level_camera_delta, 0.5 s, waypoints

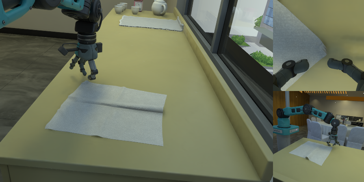R -141 359 793, 0 100 0, -60 0 80, 24, tips 0 -21 108, 19 86 108, 0 19 109, -19 86 109. Camera 385, 4 45 89, 100 -8 0

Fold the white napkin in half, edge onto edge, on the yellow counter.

R497507505500500500501t500500500i500500500m500500500r500500500
